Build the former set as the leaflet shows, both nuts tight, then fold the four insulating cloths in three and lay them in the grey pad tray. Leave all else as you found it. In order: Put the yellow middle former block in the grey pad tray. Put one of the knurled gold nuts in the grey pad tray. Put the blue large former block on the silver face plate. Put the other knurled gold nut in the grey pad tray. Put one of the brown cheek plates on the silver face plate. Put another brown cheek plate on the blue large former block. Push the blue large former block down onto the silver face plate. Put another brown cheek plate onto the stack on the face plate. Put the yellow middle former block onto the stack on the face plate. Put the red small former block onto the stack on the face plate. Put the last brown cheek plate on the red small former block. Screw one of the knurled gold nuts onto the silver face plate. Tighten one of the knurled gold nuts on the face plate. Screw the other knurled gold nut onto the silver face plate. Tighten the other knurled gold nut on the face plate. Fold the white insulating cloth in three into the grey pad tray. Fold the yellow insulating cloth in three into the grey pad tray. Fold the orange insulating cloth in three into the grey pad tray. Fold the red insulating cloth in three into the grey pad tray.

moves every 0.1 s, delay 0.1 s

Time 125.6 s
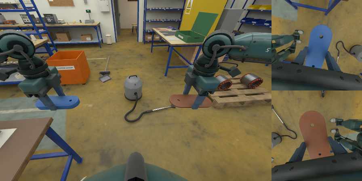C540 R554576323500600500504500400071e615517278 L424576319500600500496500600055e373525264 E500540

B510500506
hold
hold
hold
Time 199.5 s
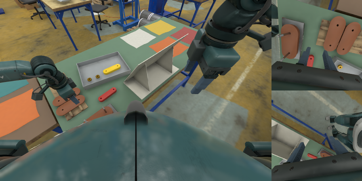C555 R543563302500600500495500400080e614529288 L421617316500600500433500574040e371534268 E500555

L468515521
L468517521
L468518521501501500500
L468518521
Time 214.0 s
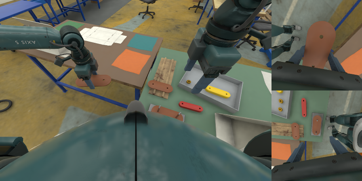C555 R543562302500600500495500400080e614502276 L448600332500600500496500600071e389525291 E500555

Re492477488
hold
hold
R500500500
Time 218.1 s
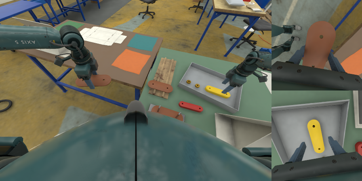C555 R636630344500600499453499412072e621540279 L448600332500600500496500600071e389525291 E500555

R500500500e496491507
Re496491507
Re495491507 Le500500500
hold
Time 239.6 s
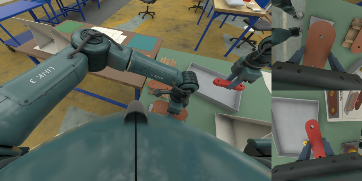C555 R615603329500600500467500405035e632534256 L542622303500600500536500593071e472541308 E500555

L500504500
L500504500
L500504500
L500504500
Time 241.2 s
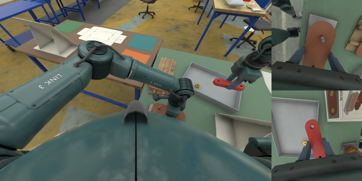C555 R616603329500600500467500405035e632533256 L542630303500600500536500593071e472547307 E500555

L500502500
hold
hold
L500500500500501500515
hold
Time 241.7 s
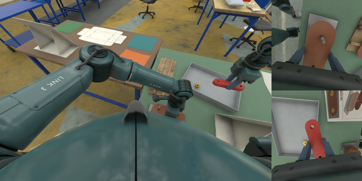C555 R615603329500600500467500405035e632533257 L542632303500600500536500593071e472550307 E500555

hold
hold
hold
hold
L500490500
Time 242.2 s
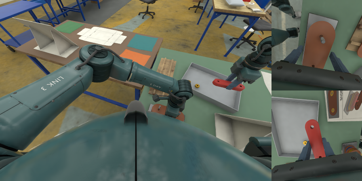C555 R615603329500600500467500405035e632533257 L542632303500600500536500593086e472550307 E500555

L500479500
L500470500
L500465500
L500470500
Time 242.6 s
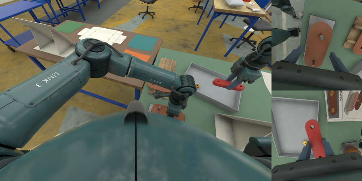C555 R615603329500600500467500405035e632533257 L542624303500600500536500593086e471545308 E500555

L500480499
L499490500
hold
L500499500
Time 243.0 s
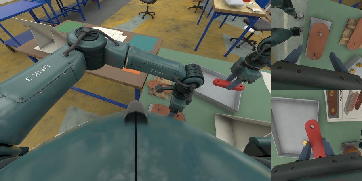C555 R615603329500600500467500405035e632533257 L542614303500600500536500593086e470540309 E500555

hold
hold
hold
R492501499500501500500 L491499503500499500500
R484502497 L481497507500498500500
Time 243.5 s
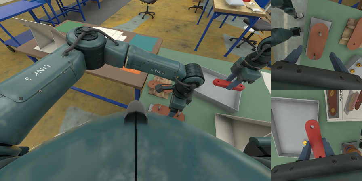C555 R615603329500600500467500406035e632533257 L542614303500600500536500593086e470540309 E500555

R475502495500501500500 L472495511500497500500
R469503494499502501500 L466494512500496500500
R467504494499502501500 L463493513500496500500
R467504494500502500500 L463493514500496501500
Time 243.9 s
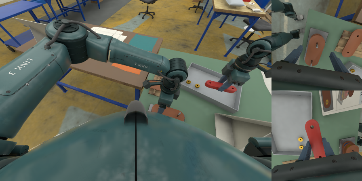C555 R604605327499600499465499406035e631533258 L529612308500600500532500595086e459537312 E500555

R467504493 L463493514500496501500
R467504493 L463493513500496500500
R467504493 L463494513499496500500
R467504493 L463494513499496501500
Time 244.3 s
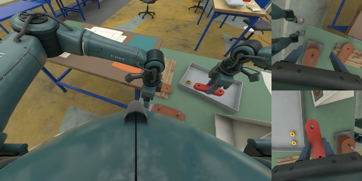C555 R589607324500600500463500407035e630533262 L512608314500600500526500597086e442534314 E500555

R468503493 L463493513500496501500
R468504492 L463493512500496500500
R468504492e490497519 L463494511500495500500
R467504493 L462495510500494500500
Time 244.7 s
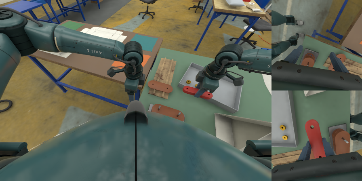C555 R574609320500600500463500407035e627533269 L496606319500600500519500598086e426531312 E500555

R467504493500500501500 L461495509500493501500
R467504492 L461495508500493501500
R468504492 L462495507500494500500e468494484
R468504492e483499522 L461495507500493500500e468493482
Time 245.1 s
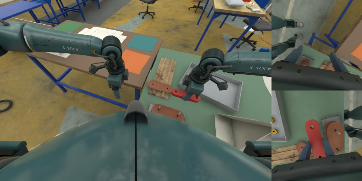C555 R560611317499600499463499407035e622533278 L479603323500600500509500600086e410529307 E500555

R469504491 L461494508500493500500
R472504491 L463495508500494501500
R480506489 L471496506500495501500
R489505490 L480497504500496500500
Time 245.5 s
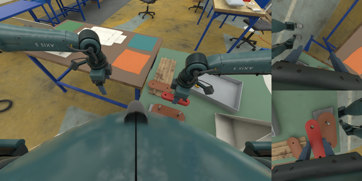C555 R547612313500600499463499407035e615532287 L462600327500600500499500600086e397527298 E500555

R495502494 L490499502
R499500498
R500500500
hold
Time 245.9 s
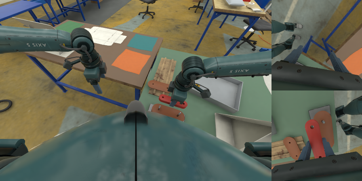C555 R545613311499600499463499407035e613533289 L458600327500600500497500600086e393527295 E500555

hold
R499500497
R498500493
R497500490
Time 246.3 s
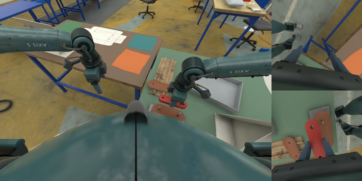C555 R545613310499600499463499407035e613533289 L458600327500600500497500600086e393527295 E500555

R495501488
R494501487
R495501487500500499500
R497503491
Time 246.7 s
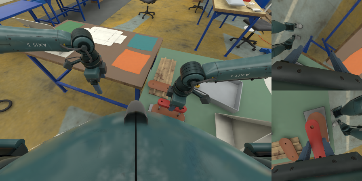C555 R543614305500600500463500407035e613534290 L458600327500600500497500600086e393527295 E500555

R498504495500500500500
hold
hold
hold
R501501501500500500506
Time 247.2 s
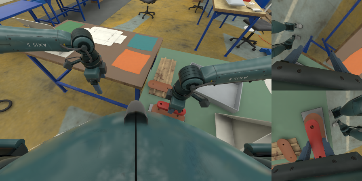C555 R542615303500600500463500407035e612535291 L458600327500600500497500600086e393527295 E500555

R501502501
R500504500
R500504500
R500504500
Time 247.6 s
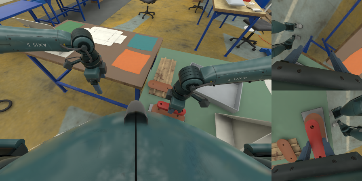C555 R542616303500600500463500407035e612535291 L458600327500600500497500600086e393527295 E500555

R500505500
R500505500
R500504500
R500505500e498499502
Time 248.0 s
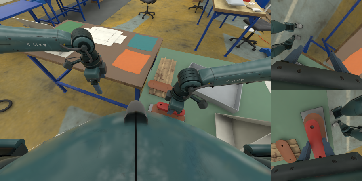C555 R542618303500600500463500407035e612537291 L458600327500600500497500600086e393527295 E500555

R500506500
hold
L500500500
hold
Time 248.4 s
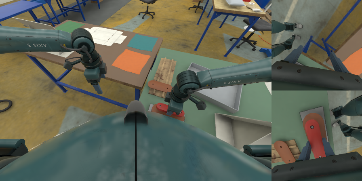C555 R542621303500600500463500407035e611537291 L458600327500600500497500600086e393527295 E500555

hold
R499500500
hold
R499501500
R500503500
R500504500
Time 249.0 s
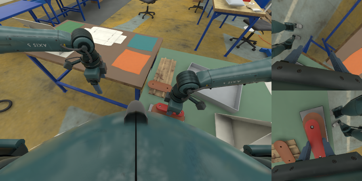C555 R542621303500600500463500407035e611537292 L458600327500600500497500600086e393527296 E500555

R500504499
R500504499
R500505499
hold
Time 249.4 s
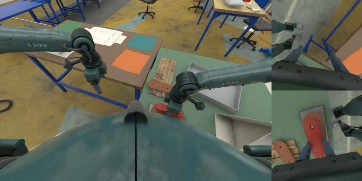C555 R542622303500600500463500407035e611538292 L458600327500600500497500600086e393527296 E500555

hold
R500503499
R500502499
R500501499
hold
R501501499
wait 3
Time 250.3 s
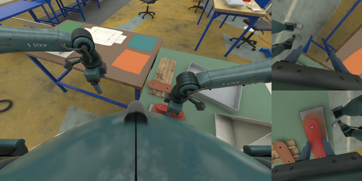C555 R542622303500600500463500407035e611538292 L458600327500600500497500600086e393527296 E500555

hold
R500501500
R500503500
R500505500
R500506500
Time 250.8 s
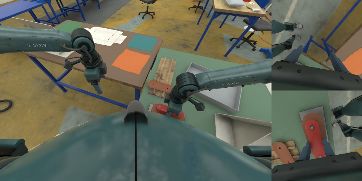C555 R542623303500600500463500407035e611538292 L458600327500600500497500600086e393527295 E500555

R500506500
R500506500
R500505500
R500504500
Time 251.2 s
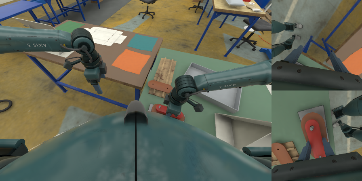C555 R542626303500600500463500407035e610540292 L458600327500600500497500600086e393527295 E500555

hold
hold
hold
R500500500500500500540
R500500500500500500540
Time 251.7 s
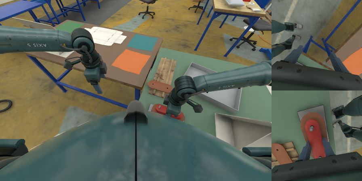C555 R542627303500600500463500407035e610541292 L458600327500600500497500600086e393527295 E500555

R500500500500500500540
R500500500500500500540
R500500500500500500532
hold
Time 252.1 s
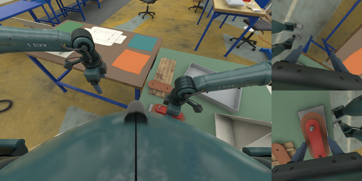C555 R542627303500600500463500407069e610541292 L458600327500600500497500600086e393527296 E500555

hold
hold
hold
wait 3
R500488500
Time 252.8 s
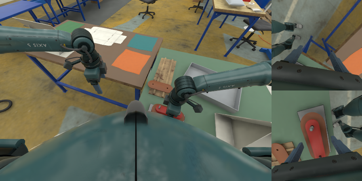C555 R542627303500600500463500407088e610541292 L458600327500600500497500600086e393527296 E500555

R500476500
R500471500
R499473500
R500484500
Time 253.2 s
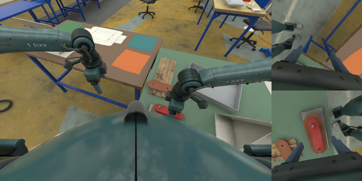C555 R542617303500600500463500407088e612537291 L458600327500600500497500600086e393527296 E500555

Re500494500
R500500500
hold
R500500502
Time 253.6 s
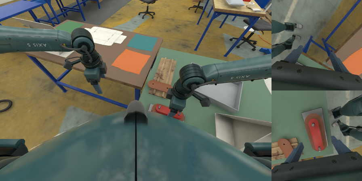C555 R542614303500600500463500407088e612533290 L458600327500600500497500600086e393527295 E500555

R500501511
R500501521
R501501532
R502502541
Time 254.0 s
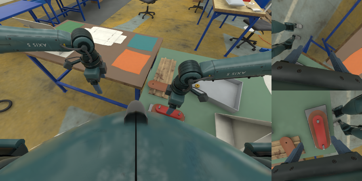C555 R542614307500600500463500407088e611534291 L458600327500600500497500600086e393527296 E500555

R502502544
R502503543
R501506542501500500500e485500512
R500510540e482503514
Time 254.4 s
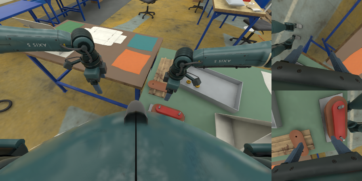C555 R543615328500600499463499407088e607534295 L458600327500600500497500600086e393527295 E500555

R499515538
R499521536
R498525534
R497526532
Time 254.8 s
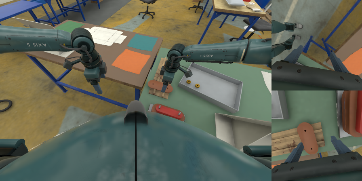C555 R542621343500600500463500407088e599538301 L458600327500600500497500600086e393527296 E500555

R498521525
R499515517
R499508509
hold
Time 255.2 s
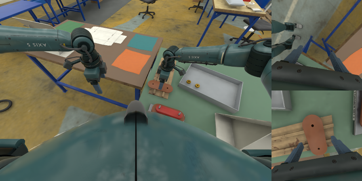C555 R542631354500600500463500407088e590545305 L458600327500600500497500600086e393527295 E500555

hold
R501499500500500499500
hold
R500500500
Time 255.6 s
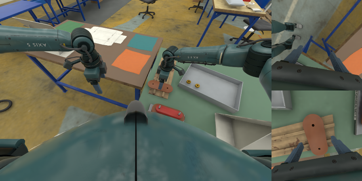C555 R541631355500600500463500407088e589545306 L458600327500600500497500600086e393527295 E500555

R500501500
R499504500
R499509500
R500513501
R500516501500499500500
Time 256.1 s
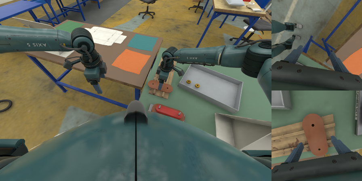C555 R541633355500600500463500407088e589546306 L458600327500600500497500600086e393527295 E500555

R499518500
R499517500
R500514501
R500509501
